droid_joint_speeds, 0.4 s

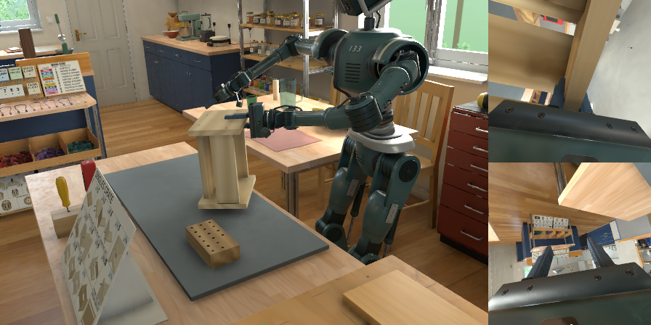R joints 47 91 -73 97 22 -40 89, 470 -632 211, 64 -51 -57, 62 78 -1, 66. L joints 74 36 -99 109 -27 -49 15, 575 21 313, 88 -46 -3, 3 -2 100, 18. Torso joints 472. Base. Camera 982 1419 737, -29 -88 -37, -94 33 -5

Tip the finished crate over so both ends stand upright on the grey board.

[0.00, 0.00, 0.00, 0.00, 0.00, 0.00, 0.00, 0.40, 0.01, -0.01, -0.02, -0.01, -0.04, -0.01, 0.05, 1.00, -0.001, 0.000, 0.000, 0.000]
